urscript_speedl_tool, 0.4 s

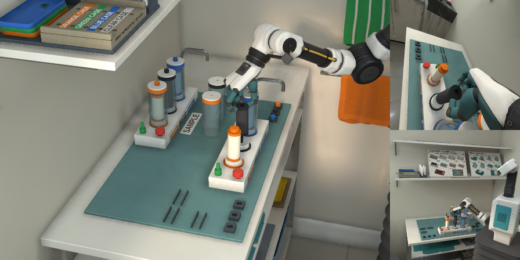R 124 902 1619, 0 100 -3, -83 -2 -55, 19, tips 17 23 107, 17 68 108, 6 45 62, -10 43 56, -22 42 51. Base. Camera 1889, 0 51 86, 100 1 0

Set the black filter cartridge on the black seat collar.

speedl(in_tool([-0.002, 0.000, 0.004, -0.01, -0.04, 0.00]), a=5)
rq_move(246)
set_thumb([0.000, 0.000, 0.000])
set_index([0.000, 0.000, 0.000])
set_middle([0.000, 0.000, 0.000])
set_ring([0.000, 0.000, 0.000])
set_little([0.000, 0.000, 0.000])
set_base([0.000, 0.000, 0.000])
